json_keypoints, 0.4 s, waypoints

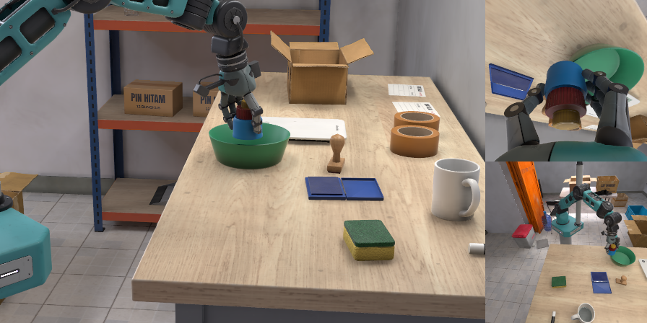R 116 658 108, 5 26 -96, -98 18 0, 55, tips 0 -36 121, 19 29 123, 0 34 123, -19 29 123. Camera 1245 -449 554, -68 66 -32, 69 72 1
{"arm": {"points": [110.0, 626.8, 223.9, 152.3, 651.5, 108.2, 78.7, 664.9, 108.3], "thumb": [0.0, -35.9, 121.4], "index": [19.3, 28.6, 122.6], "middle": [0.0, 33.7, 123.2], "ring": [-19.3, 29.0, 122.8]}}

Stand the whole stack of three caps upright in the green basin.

{"arm": {"points": [51.5, 689.2, 209.4, 86.3, 715.6, 93.7, 27.4, 726.2, 93.8], "thumb": [0.0, -20.3, 119.0], "index": [19.3, 21.7, 121.6], "middle": [0.0, 21.1, 121.5], "ring": [-19.3, 21.0, 121.6]}}
